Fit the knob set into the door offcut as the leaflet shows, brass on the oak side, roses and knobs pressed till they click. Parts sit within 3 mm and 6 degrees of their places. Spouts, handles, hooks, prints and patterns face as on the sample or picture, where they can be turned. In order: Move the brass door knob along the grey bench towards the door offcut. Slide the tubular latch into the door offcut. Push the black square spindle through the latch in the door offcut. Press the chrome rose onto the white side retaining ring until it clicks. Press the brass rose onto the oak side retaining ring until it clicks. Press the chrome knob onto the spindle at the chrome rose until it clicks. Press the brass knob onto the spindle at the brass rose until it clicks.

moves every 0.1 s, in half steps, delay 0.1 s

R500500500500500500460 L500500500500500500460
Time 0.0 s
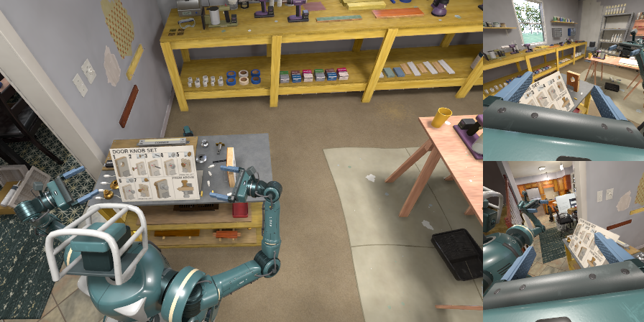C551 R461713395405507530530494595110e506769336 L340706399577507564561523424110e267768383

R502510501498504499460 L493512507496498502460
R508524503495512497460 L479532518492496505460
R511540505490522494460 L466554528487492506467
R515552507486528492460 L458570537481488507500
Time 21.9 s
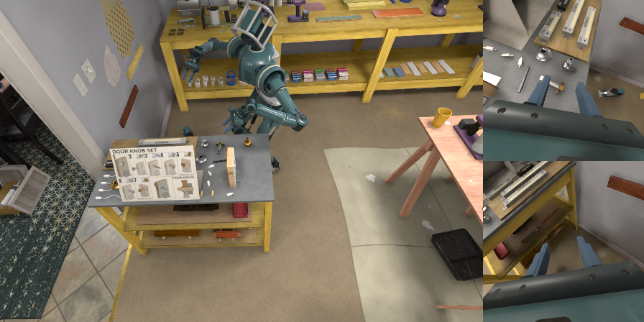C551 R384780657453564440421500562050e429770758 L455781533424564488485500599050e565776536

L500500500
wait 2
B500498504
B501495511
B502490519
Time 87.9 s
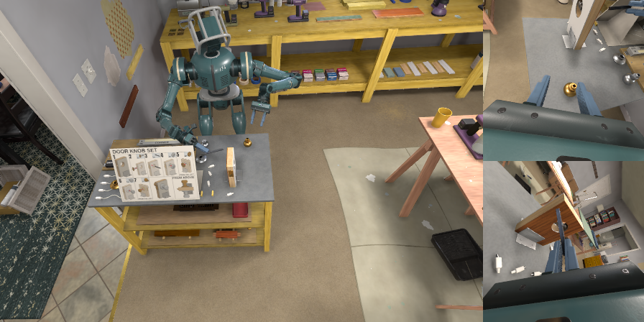C551 R436779483585519450505404471007e359790575 L504781538471564429407500538050e570770628

R498534454464498494500
R499534457465498495500
R498528466472500496500
R499520476480500497500
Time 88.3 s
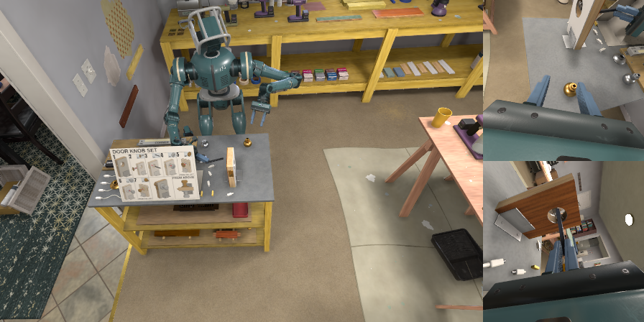C551 R435785475586504449501400493007e368794575 L504781537471564429407500538050e570770628

R500510488488500500500
hold
hold
hold
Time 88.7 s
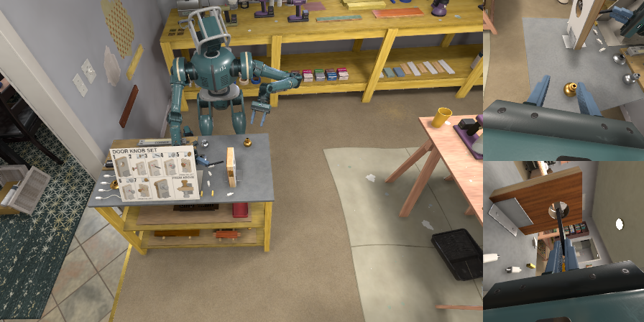C551 R435787473586500449500400500007e373793574 L504781538471564429407500538050e570770628

R504500498500506500500
R509500496500514500500
R514500497500520500500
R515502498501524498500
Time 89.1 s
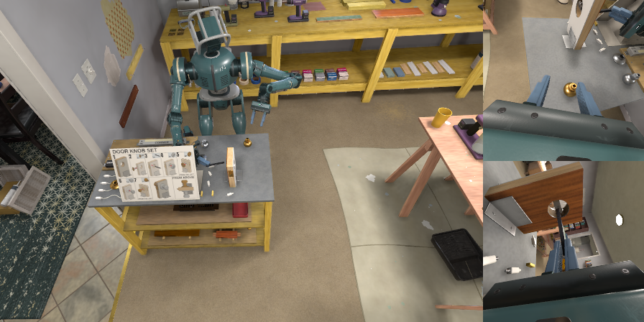C551 R437787472581500441501400500007e373796576 L504781538471564429407500538050e570770628

R514502497501524498500
R513500499500518500500
R519498500500510500500
R523498500498506499500
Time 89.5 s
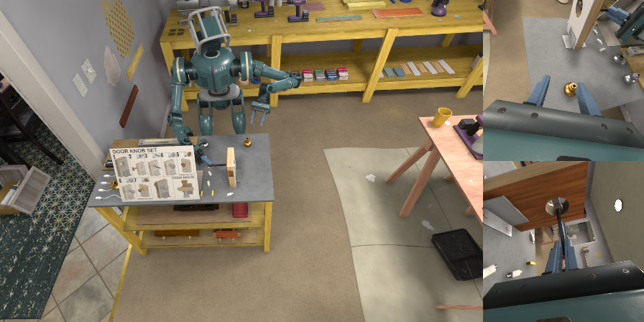C551 R440788472572501431500400500007e372798578 L504781538471564429407500538050e570770628

R516498501
R506500501500500500500
hold
hold
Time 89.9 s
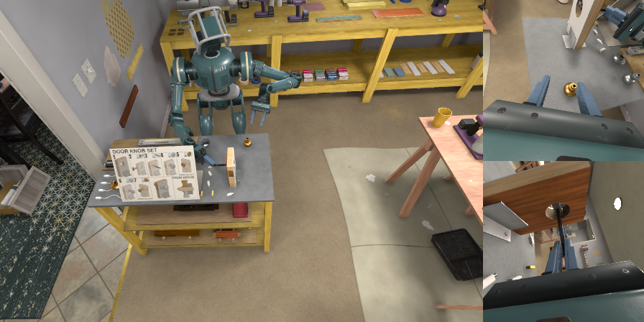C551 R443788472571500430500400500007e374799578 L504781538471564429407500538050e570770628

hold
R504500498
R507502497501498503500
R511502497
R512500500
